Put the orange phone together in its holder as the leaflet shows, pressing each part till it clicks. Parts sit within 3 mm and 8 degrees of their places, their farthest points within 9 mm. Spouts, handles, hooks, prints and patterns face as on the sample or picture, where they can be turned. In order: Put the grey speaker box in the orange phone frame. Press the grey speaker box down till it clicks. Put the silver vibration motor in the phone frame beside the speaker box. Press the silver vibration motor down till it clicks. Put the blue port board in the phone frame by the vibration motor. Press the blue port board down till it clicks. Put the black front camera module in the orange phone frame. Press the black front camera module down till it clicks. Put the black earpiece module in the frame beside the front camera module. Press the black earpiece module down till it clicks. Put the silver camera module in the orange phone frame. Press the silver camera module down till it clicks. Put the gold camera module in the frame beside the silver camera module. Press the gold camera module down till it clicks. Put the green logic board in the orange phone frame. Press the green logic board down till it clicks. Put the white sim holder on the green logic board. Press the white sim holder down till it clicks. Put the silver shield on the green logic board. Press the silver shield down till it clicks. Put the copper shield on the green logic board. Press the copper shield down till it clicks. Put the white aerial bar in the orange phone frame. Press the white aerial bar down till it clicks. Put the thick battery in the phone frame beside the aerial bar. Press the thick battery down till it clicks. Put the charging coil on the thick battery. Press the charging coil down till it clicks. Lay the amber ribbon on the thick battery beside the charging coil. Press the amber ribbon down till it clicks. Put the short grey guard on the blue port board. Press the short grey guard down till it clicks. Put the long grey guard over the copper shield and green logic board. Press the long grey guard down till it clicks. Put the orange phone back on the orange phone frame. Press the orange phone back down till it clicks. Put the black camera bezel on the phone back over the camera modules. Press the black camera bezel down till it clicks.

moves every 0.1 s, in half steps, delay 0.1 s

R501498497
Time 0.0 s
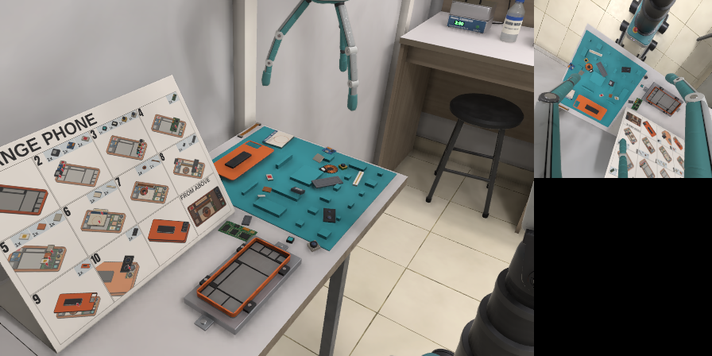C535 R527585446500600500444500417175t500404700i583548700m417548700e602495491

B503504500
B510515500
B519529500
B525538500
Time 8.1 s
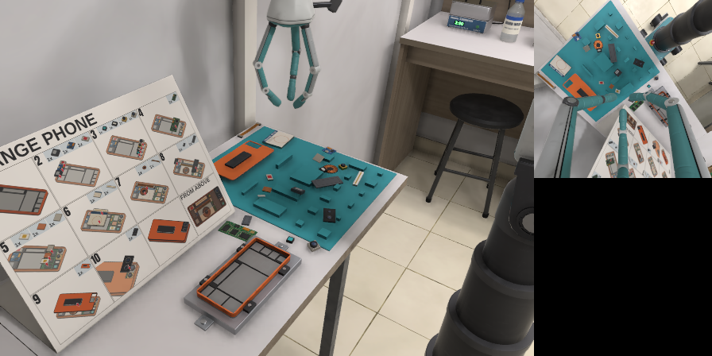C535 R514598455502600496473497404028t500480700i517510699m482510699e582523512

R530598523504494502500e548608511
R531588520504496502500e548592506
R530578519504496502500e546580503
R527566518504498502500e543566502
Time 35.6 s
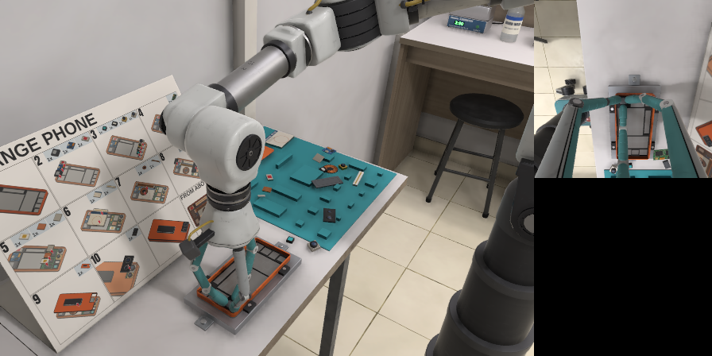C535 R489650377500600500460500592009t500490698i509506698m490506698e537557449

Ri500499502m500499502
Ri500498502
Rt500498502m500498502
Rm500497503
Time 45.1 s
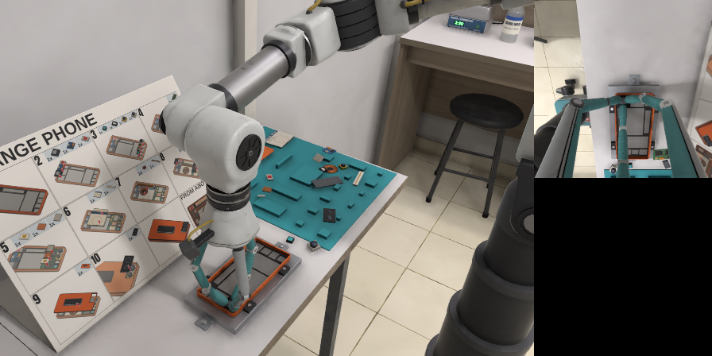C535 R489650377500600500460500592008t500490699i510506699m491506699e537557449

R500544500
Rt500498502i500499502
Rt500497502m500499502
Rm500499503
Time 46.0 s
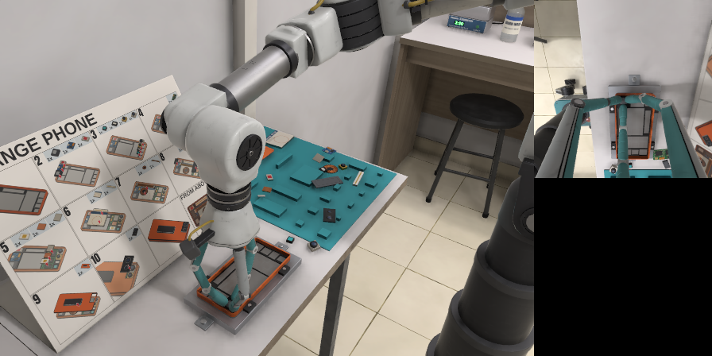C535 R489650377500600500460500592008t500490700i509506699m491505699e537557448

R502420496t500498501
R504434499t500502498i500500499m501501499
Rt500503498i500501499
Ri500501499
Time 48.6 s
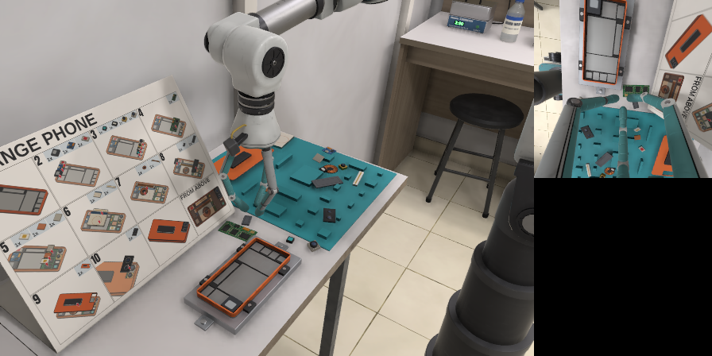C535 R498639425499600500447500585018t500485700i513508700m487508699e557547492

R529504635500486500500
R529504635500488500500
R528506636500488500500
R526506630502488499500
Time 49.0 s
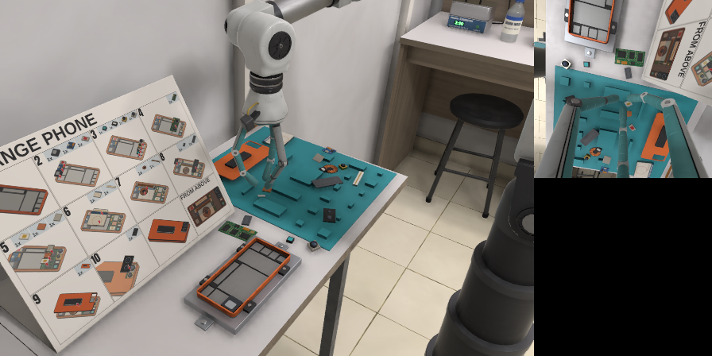C535 R503640450499600500440500580018t500485700i513508700m487508699e571545504

R524506620502490499500
R519506596502492499500
R514506570
R510504539
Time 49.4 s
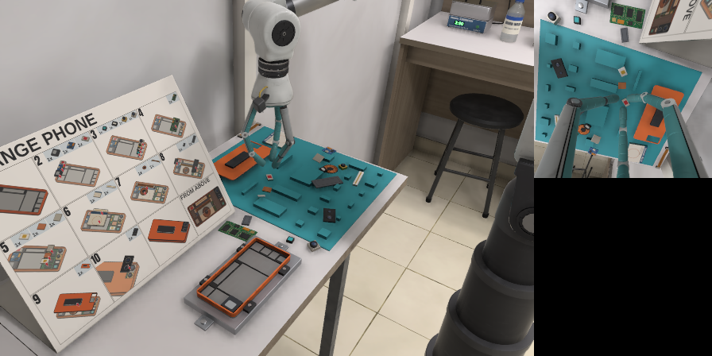C535 R507641468500600500435500576018t500485700i513508700m487508699e582544511

R504500517500498500500
hold
hold
hold
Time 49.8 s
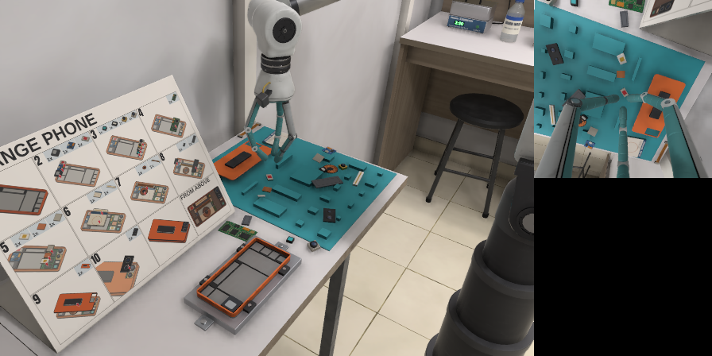C535 R508642475500600500434500575018t500485700i513508700m487508699e585544513

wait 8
R499536496
R499570496
R502578496
R501556497
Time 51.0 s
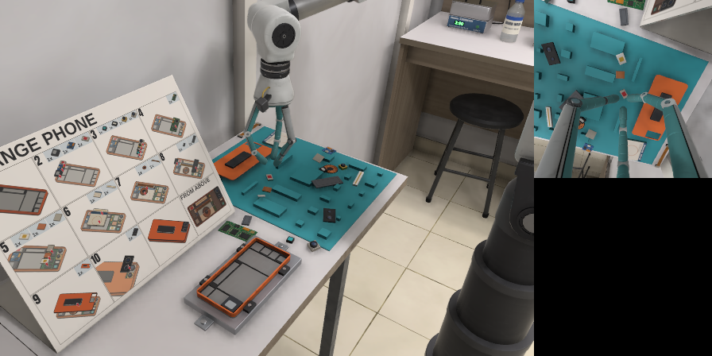C535 R508644475500600500434500575018t500485700i513508700m487508699e584546512

R501530497
R501514497
R501506497
R501502497
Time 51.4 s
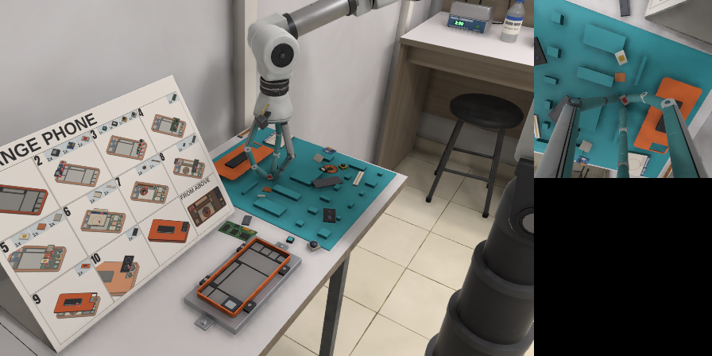C535 R508654475500600500434500575018t500485700i513508700m487508699e584550510

hold
hold
Rt500504500i497498500m502498500
Rt500505500i496497500m504497500
hold
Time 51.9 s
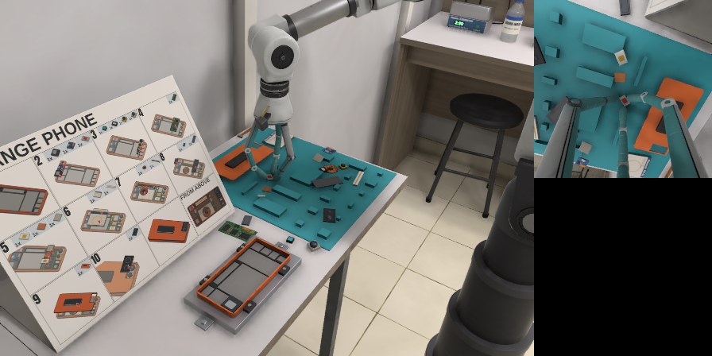C535 R508654475500600500434500575018t500485700i513508700m487508699e584550510

Rt500504498i494496497m504499498
Rt500506497i491495496m507497497
Rt500504498m505498498
Rm505498498
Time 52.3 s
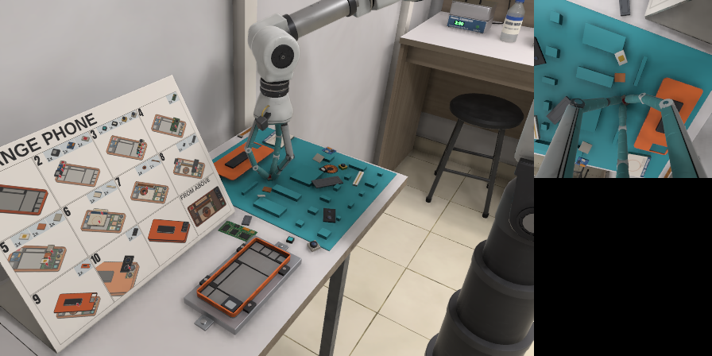C535 R508654475500600500434500575008t500491699i510505699m490505699e584550510

Rt500503499
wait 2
R501494497
R501488497
R501480497
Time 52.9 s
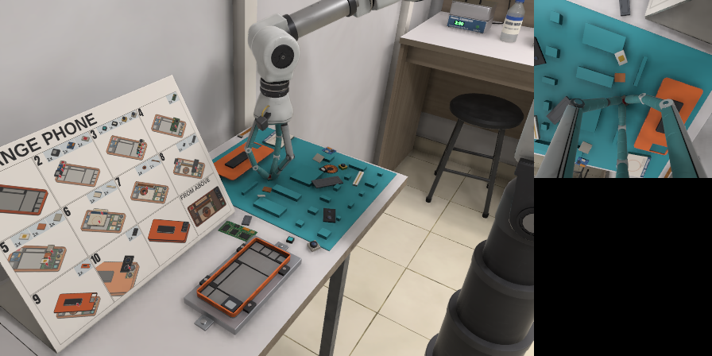C535 R508654475500600500434500575007t500491698i509506699m491503698e584550510

R501472497t500501499i495497498m503500499
R501466497t500499500i496499498m502501499
R501464497
R501472497i496499498m503500499
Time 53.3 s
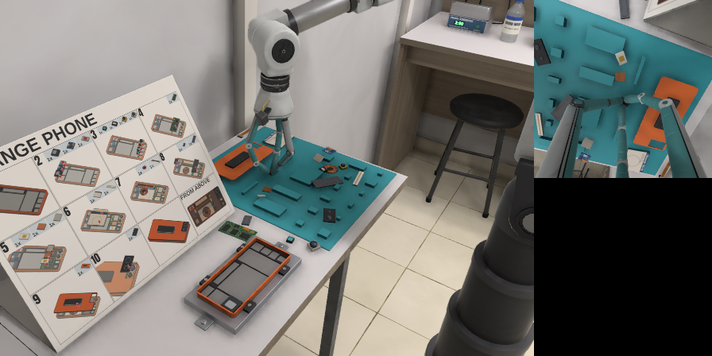C535 R508651475500600500434500575005t500493697i509504698m491503698e584549511

Rt500501500i496499499m505499499
R501492497i495498499
Rt500502500m506498499
hold
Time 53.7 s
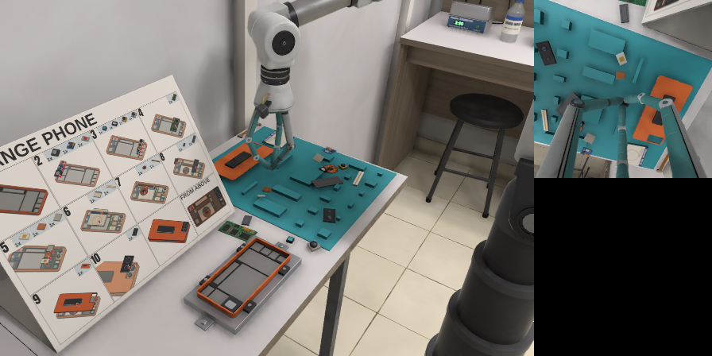C535 R508648475500600500434500575005t500493698i508504698m490504698e585547512

hold
R495492479502506499500
R487486456502512499500m505499498
R477482421500526500500
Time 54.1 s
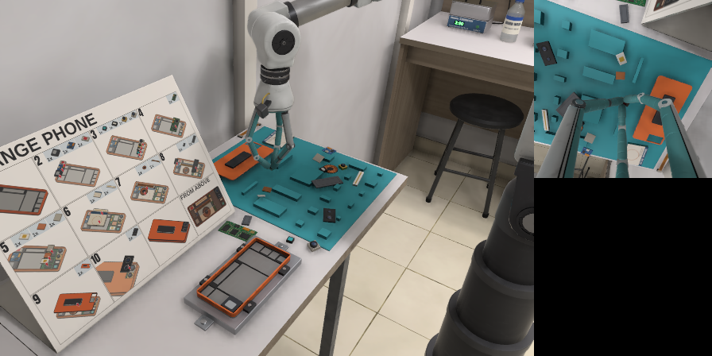C535 R508647475500600500434500575004t500494698i508503698m491503699e584547511

R469482395500540500500
R464484377500550500500
R462488371500556500500e422506447
R461490369501558502500e423510441
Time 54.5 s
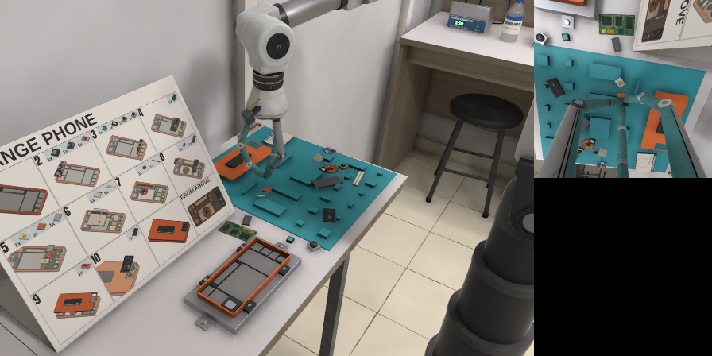C535 R504645461500600500449500586004t500494698i509503698m491503698e575548506

R461492369501560502500e424512435
R461494369501560502500
R461496369500562500500
R461498369500562500500
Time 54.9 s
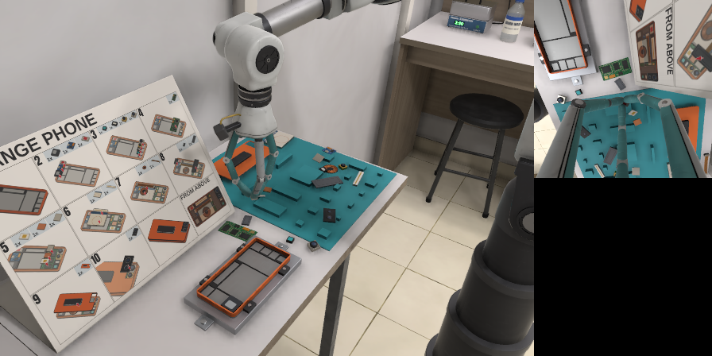C535 R498644442500600500476500597004t500494698i509503698m491503698e562549496

R461498369498562501500
R463500368499562503500
R463502368501560502500
R461502369501560502500
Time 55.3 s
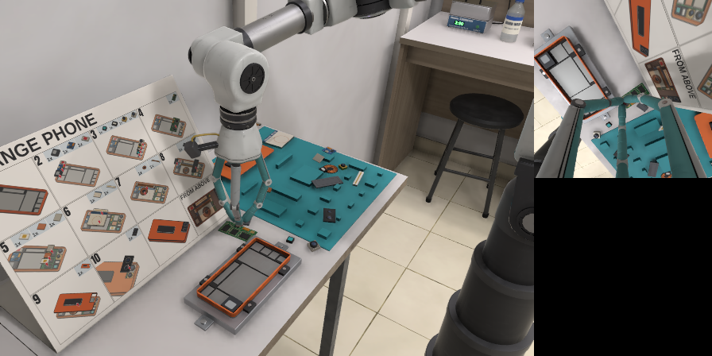C535 R491644419500600500515500599004t500494698i509503698m491503698e551553481

R461504369500558500500
R463506375498554501500
R467510384498548501500
R473510407499536503500
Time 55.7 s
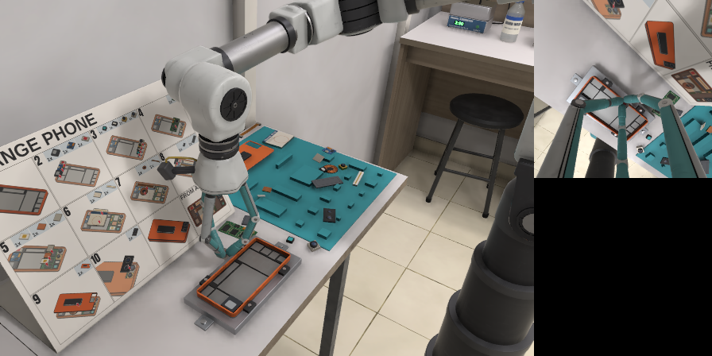C535 R484645398501600500546500589004t500494698i509503698m491503698e541556464

R483510432501524502500
R491506458
hold
hold
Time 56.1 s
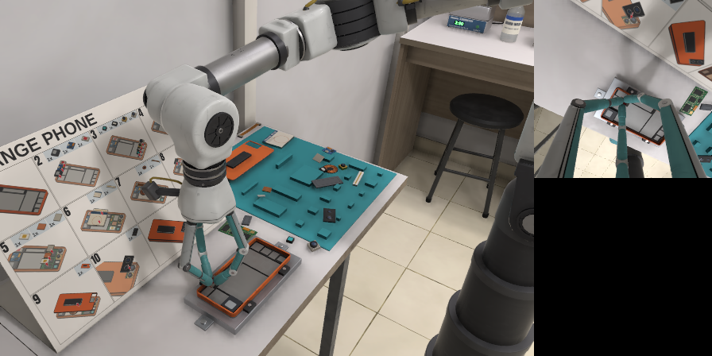C535 R480647385500600500560500580004t500494698i509503698m491503698e538558452

hold
hold
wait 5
R501498502
hold
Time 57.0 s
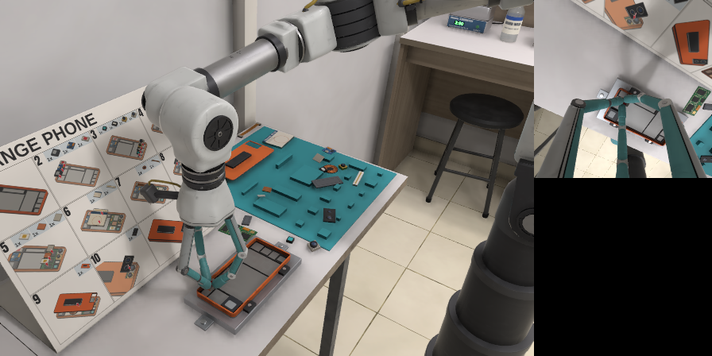C535 R480647385500600500560500580004t500494698i509503698m491503698e538558451

hold
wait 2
R501498497500502500500
hold
hold
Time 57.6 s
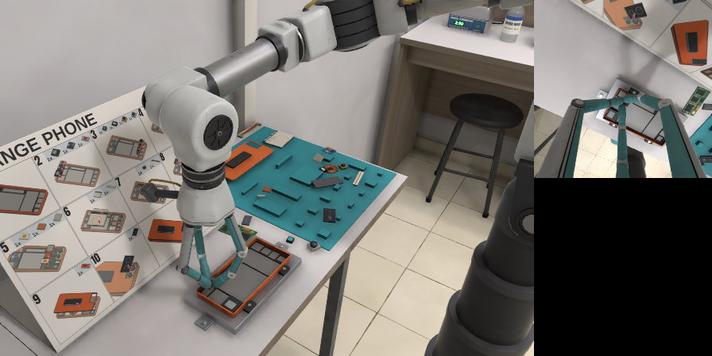C535 R480647385500600500560500580004t500494698i509503698m491503698e538558451

hold
R502510499
R502518499500498500500
R502520499
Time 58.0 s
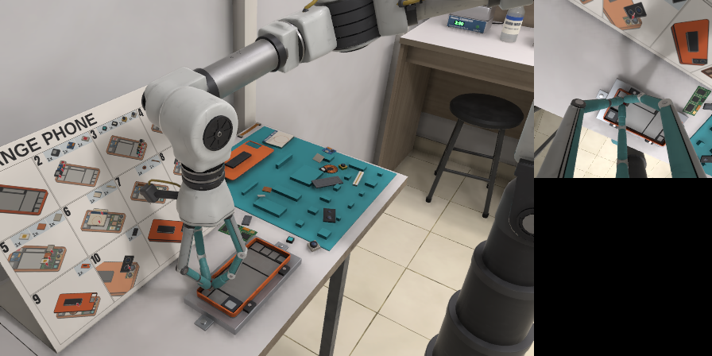C535 R480648385500600500561500579004t500494698i509503698m491503698e538558451

R502514499
R502508499
hold
hold
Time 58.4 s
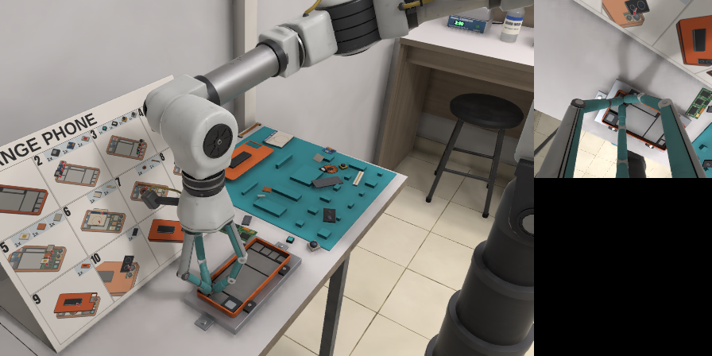C535 R480650385500600500560500580004t500494698i509503698m491503698e538559450

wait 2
Rt500498500i497500499m503500499
Rt500495501i500502500m500502500
Rt500493502i503504501m498503501
Rm498503501
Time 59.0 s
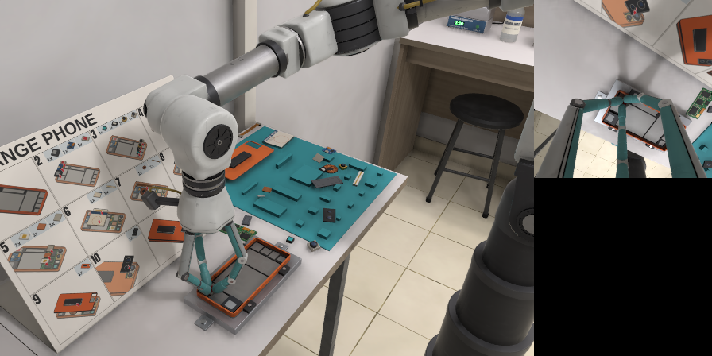C535 R480650385500600500560500580006t500492698i508503698m490504698e538559450

R501494497t500497501i504503501m498502501
R501488497i504503502
R501480497t500497500i505503501
R502476499i503502501
